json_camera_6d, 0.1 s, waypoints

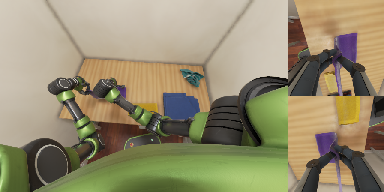R -202 -29 761, 0 34 94, -5 94 -33, 0, tips 0 -5 146, 12 4 146, -12 5 147. L -409 -38 765, 1 33 94, 26 -91 32, 0, tips 0 4 146, 12 -6 147, -12 -6 147. Base. Head -12 64. Camera 1722, 0 -44 -90
{"right": {"position": [-0.202, -0.029, 0.761], "rotation": [0.999, 0.043, -0.020, -0.047, 0.941, -0.335], "gripper": 0.000, "thumb": [0.000, -0.005, 0.146], "index": [0.012, 0.004, 0.146], "middle": [-0.012, 0.005, 0.147]}, "left": {"position": [-0.409, -0.038, 0.765], "rotation": [-0.966, -0.240, 0.091, 0.257, -0.911, 0.322], "gripper": 0.000, "thumb": [0.000, 0.004, 0.146], "index": [0.012, -0.006, 0.147], "middle": [-0.012, -0.006, 0.147]}, "base": [0.000, 0.000, 0.000], "head": [-0.211, 1.116]}

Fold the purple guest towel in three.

{"right": {"position": [-0.203, 0.004, 0.772], "rotation": [0.999, 0.045, -0.024, -0.050, 0.955, -0.291], "gripper": 0.000, "thumb": [0.000, 0.027, 0.124], "index": [0.012, -0.020, 0.133], "middle": [-0.012, -0.020, 0.132]}, "left": {"position": [-0.410, -0.005, 0.777], "rotation": [-0.967, -0.242, 0.083, 0.256, -0.926, 0.276], "gripper": 0.000, "thumb": [0.000, -0.027, 0.124], "index": [0.012, 0.020, 0.132], "middle": [-0.012, 0.019, 0.133]}, "base": [-0.001, 0.000, 0.000], "head": [-0.202, 1.117]}
